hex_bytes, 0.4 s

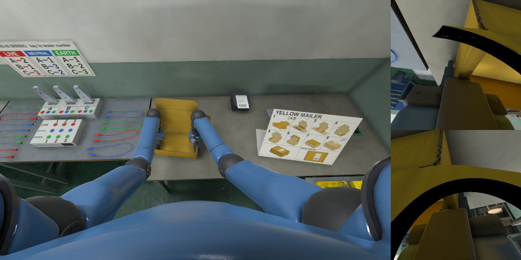R 11 834 373, -1 92 -39, 100 -2 -9, 15. L -235 844 396, -8 94 -34, 99 4 -11, 15. Base. Camera 868, 0 86 52, 100 0 0

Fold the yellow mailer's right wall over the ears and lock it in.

7F88177FC7C17FC7FAE66800800800800800800E68800800800
